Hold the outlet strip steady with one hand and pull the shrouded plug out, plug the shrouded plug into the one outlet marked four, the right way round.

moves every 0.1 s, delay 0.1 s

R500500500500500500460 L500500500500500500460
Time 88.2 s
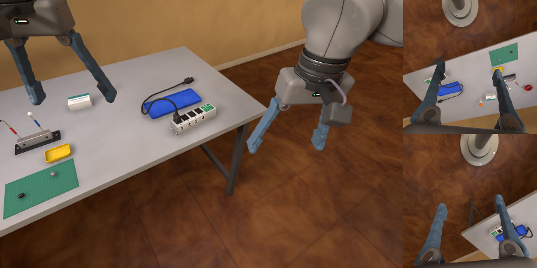C546 R548579319500600500400500495124e625517287 L443558332500600500400500495124e383489274

R498501502500502500460 L498502500499498499460
R495503506501506501460 L495504499498495496460
R489506513502513502500 L490508499496489492500
R483510520503520504460 L485512499495483488460
R477513527504527505460 L480517500493477483482
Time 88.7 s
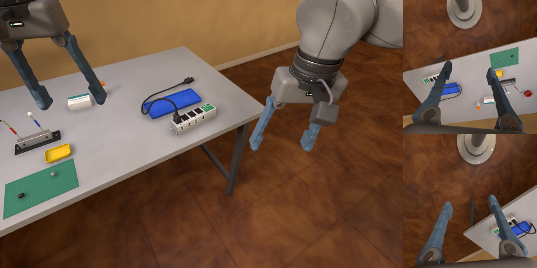C546 R546581322499600502400499504082e624518288 L441560332506600498401506486084e380492273

R472516533506533506467 L478521501491472480500
R469518537506537506500 L479524503489469477500
R468519538506538507500 L482526506489467477500
R470517536505536508500 L488526509490469478500
R473515532505532508500 L492524511491473480500
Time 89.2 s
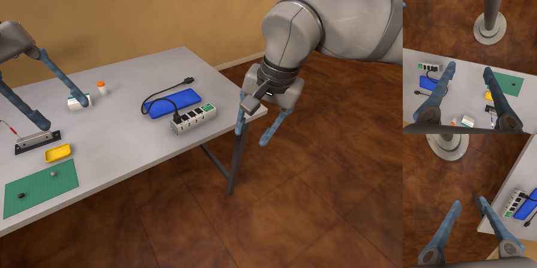C546 R533588337493599511415489552046e616525297 L432569333539592494423529444074e364516268

R476513529504529508500 L497522512492476482500e483591500
R475515530503529509500 L502524516491475482500e493609507
R471516534503532512500 L507528522490472480500e504617507
R469518537503535513500 L511533528489469478500
R469518538503537514500 L515536531489467477500
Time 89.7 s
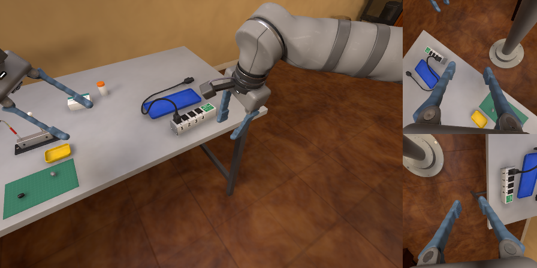C546 R520595352486597521456475586046e606536306 L432582342568573505467536413074e358568268

R468518538502537515500 L522537536490467477500
R468518539501537516500 L528539540490468477500
R468519539500536517500e475537512 L534540544490469478500e539576497
R467518539499536518500 L537541546491471479500e545571500
R467519539499535519500 L541541548492473481500e550565503
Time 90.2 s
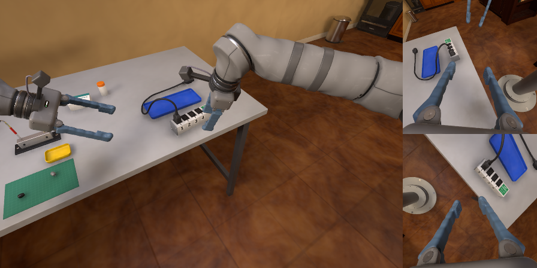C546 R508602368479593530508472596046e598547311 L443597357580553528517525405074e368596266

R468518538498535520500 L543541548493475483500e553558504
R468519537498534520500 L544541547494478486500e555551507
R469519535497533520500 L544541545495481488500
R470519530497530518500 L541539541496484490500
R474518525497526516500 L537536537497487492500
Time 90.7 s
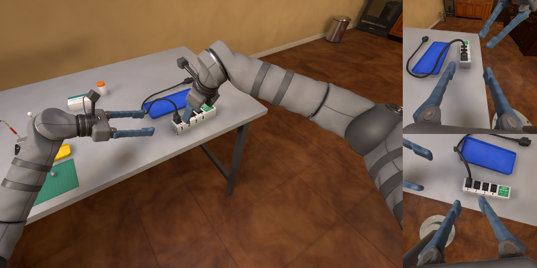C546 R493612385470587539564489576046e582565315 L463617379578537551553505416074e395623270

R479514518498520513500 L529529529498491495500
R486511512499514510500 L521521521499494497500
R492506506500508506500 L512512512
R496503502
hold
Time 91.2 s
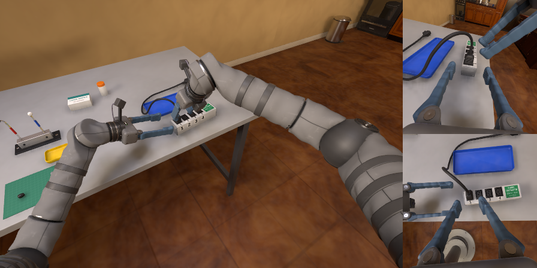C546 R486616390467584543579500561046e576572314 L472626388575534557561500421074e406629273

L500501500
hold
hold
hold
R498503503 L504504503500500500490
R496506505 L508508507
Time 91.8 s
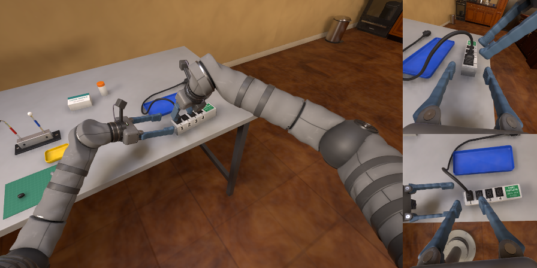C546 R486616390467584543579500561046e576572314 L472626388575534557561500421074e406629273

R492510509 L515514512e516504509
R490512512 L520518515500501500500e521505512
R488514514 L522520516
R489515514501501500500 L519519515
R491514511 L514514511
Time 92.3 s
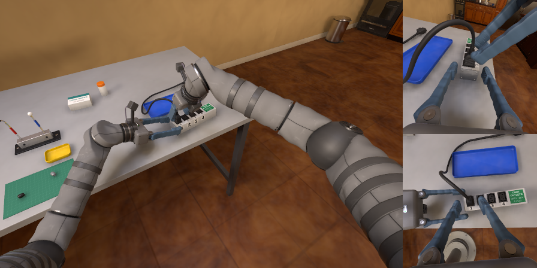C546 R483621394467584543579500561046e570573314 L479633393575534556560500420064e412630276

R493513508 L510510507
R496511506
R497509503500500500500 L502502501500500500460
R498507502 L500500500500500500460
R499505501 L500500500500500500460
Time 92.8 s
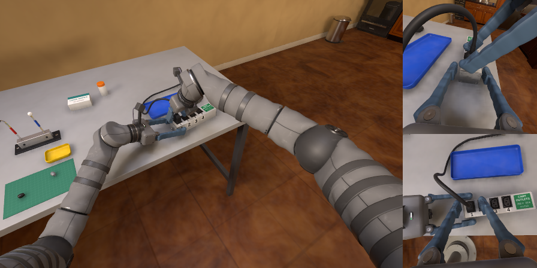C546 R480626398467584543580500560046e564575314 L483636396575534556560500420064e416631279

R500504501 L500500500
L500500500500500500460
L500500500500500500490
R500500500500500500460 L500500500500500500490
R500500500500500500460 L500500500500500500490
R500500500500500500460
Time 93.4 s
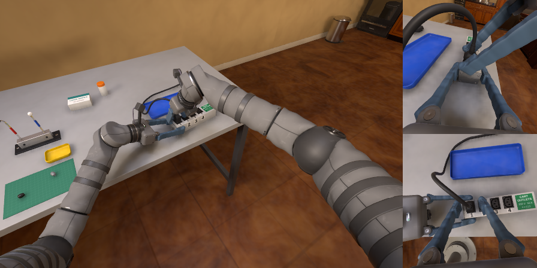C546 R480627398467584543580500560046e564576314 L482636396575534556560500420049e416631279

R500500500500500500460
R500500500500500500478
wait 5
R500497500 L500503499
R500494500501500500500 L500507499499500501500
R500492501 L500510498
R499489501 L500513498
R499487501 L500514498498500501500
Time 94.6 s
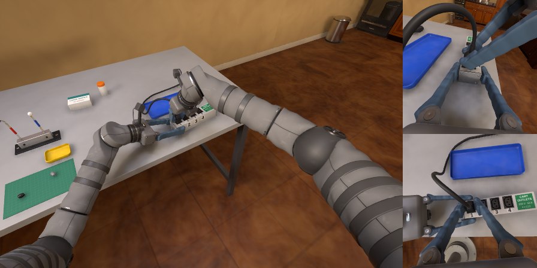C546 R480627398467584543580500560020e564576314 L483636396575534557560500420049e416631279

R499485501
R500485500
R500485500
R502482498
R502488498
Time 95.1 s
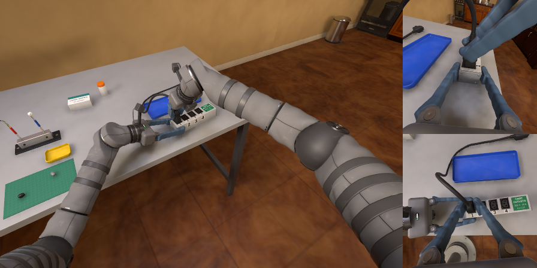C546 R480621398467583545580499561020e564574315 L482636396575533557560500420049e416631279

R502488499
R500493500499500500500
R499499501
hold
hold
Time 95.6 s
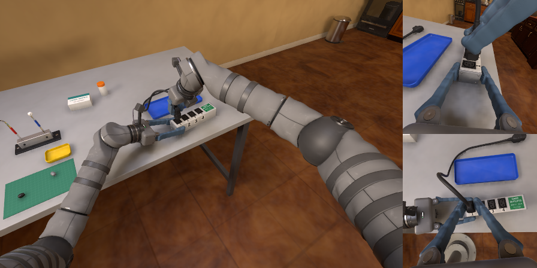C546 R480618398467584544580500560020e565571315 L482636396575533557560500420049e416631279

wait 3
R500501501
R500501502
hold
R500501501
hold
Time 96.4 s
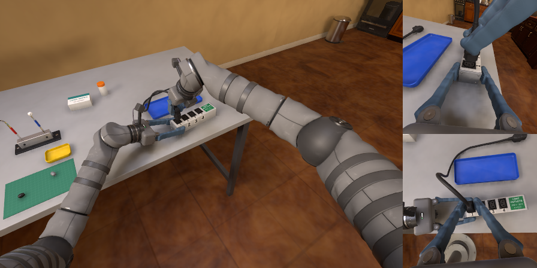C546 R480618398467584544580500560020e564571315 L482636396575533557560500420049e416631279

hold
R503493502 L500512498
R506485505 L500510498
R512479510 L500507499498500501500
R518479515 L500505500499500501500
R526486520 L500503500
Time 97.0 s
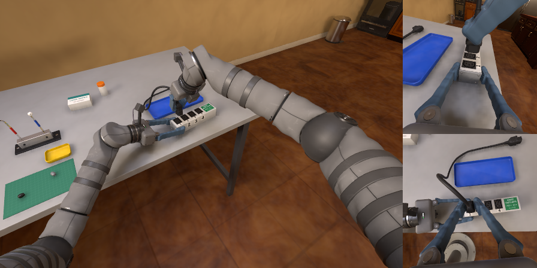C546 R484613401467584544580500560020e566567316 L483636396575534557560500420049e416631279

R531495524 L500502500
R533506525
R531514524 L500501500
R526520519
R521523516
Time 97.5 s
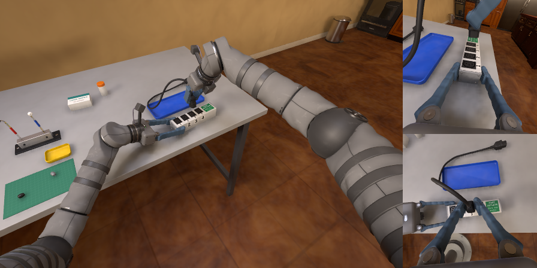C546 R495614410467584543580500561020e568566316 L483636396575534557560500420049e416631279

R514520510 L500501500500500500500
R509516506
R504509503
hold
hold
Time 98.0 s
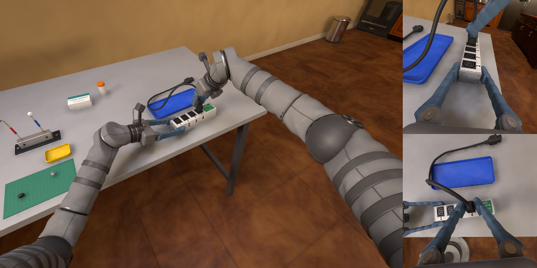C546 R501621413467584544580500560020e568570315 L482636396575534557560500420049e416631279

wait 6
R499499500
hold
hold
hold
R500502499502500502500e505510498
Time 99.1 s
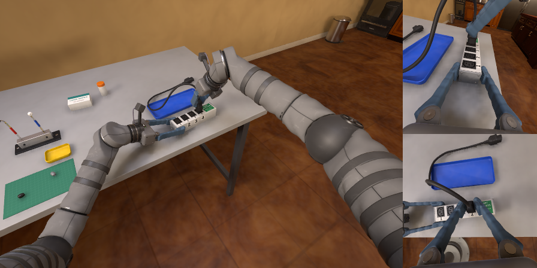C546 R500621413467584544580500560020e568570315 L482636396575534557560500420049e416631279

R499504499504500503500
R500507499
R500507500
R500507500501500501500
R500507499
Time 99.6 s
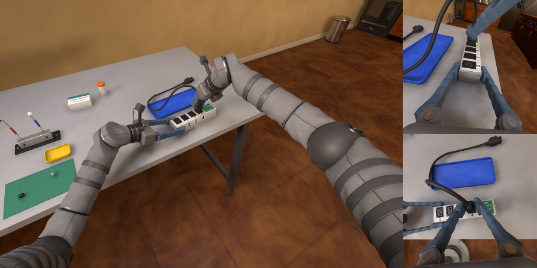C546 R500623413465581547580500560020e571574314 L482636396575534557560500420049e416631279

R500505499
hold
hold
hold
R499506500
R500511500
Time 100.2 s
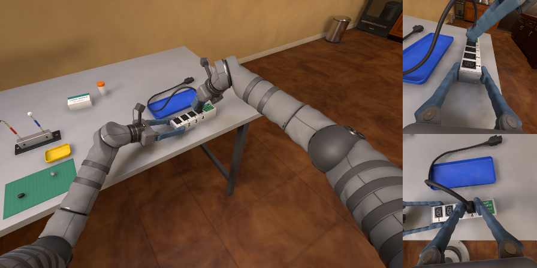C546 R500624413464580547580500560020e572575314 L482636396575534557560500420049e416631279

R500514499499500500500
R500517499498501500500
R500519499
R501522499497501499500
R501525498
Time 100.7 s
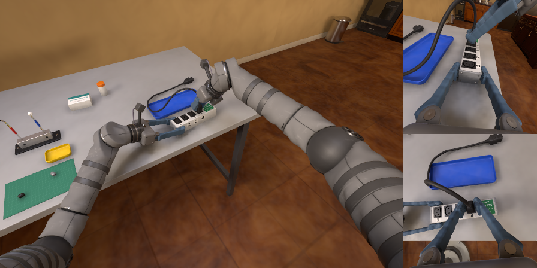C546 R500626413464581547580500560020e571576314 L482636396575534557560500420049e416631279

R501525498
R501521498
R501518499
R500508499499500500500
R499499500
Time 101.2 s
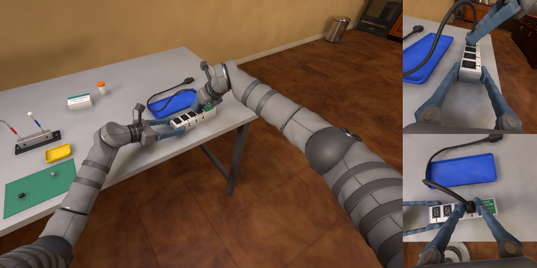C546 R500627413465581547580500560020e570577314 L482636396575534557560500420049e416631279

R499497500500500500500
hold
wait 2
R499499500
R500500500500500500530 L500500500500500501529
hold
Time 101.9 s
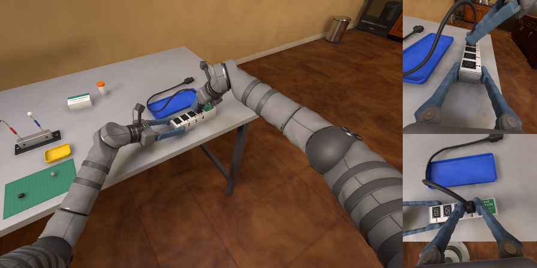C546 R500627413465581547580500560020e570576314 L482636396575534557560500420049e416631278

R500500500
R500501500500500500500
hold
hold
R501500500 L500499500
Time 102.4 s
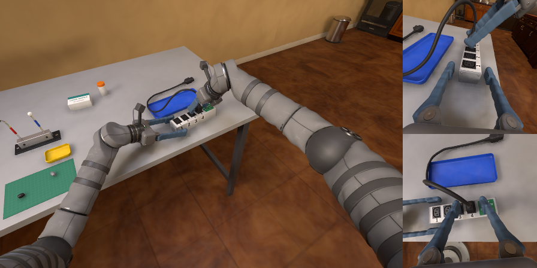C546 R500627413465581547580500560050e570576314 L482636396575534557560500420078e416631279

R503497497 L497496498
R505492494 L494493495
R509486488 L488489491
R513480482 L484485488
R519476475 L478480484e482497488
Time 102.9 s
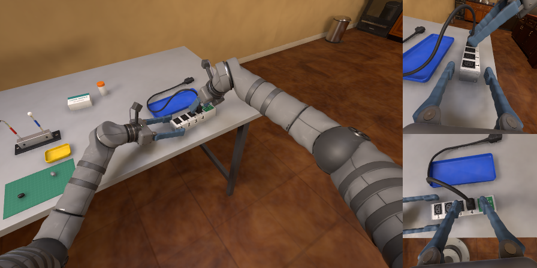C546 R502624410465581547580500560050e574576313 L480633394575534557560501420078e414630278

R523473470 L474476480e479496485
R525471467 L471473478
R525471467 L470472478
R521475472 L474476481
R516482478 L480481485
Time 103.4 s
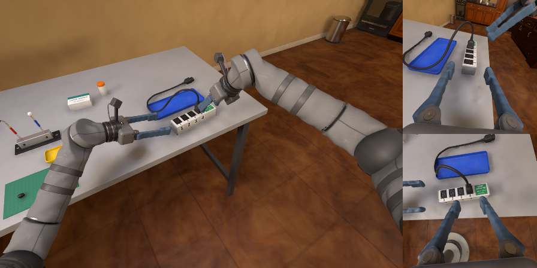C546 R512612397465581548580499560050e593573310 L468623385575534557561501420078e404628271

R510489487 L489490491
L495495496
L499499499
hold
hold
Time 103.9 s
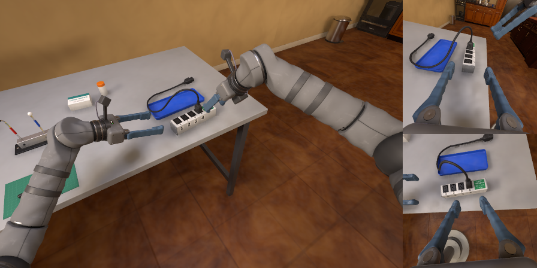C546 R515608393465581547580500560050e600571308 L464619382575534557560501420078e399626268

hold
hold
hold
hold
hold
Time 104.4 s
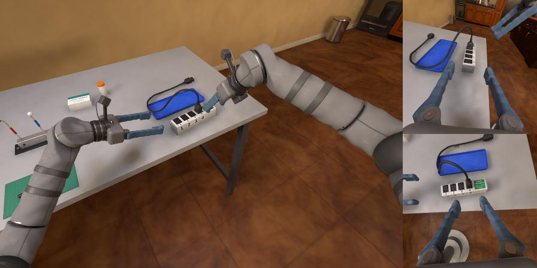C546 R515608393465581547580500560050e600571308 L464619382575534557560501420078e399626268

hold
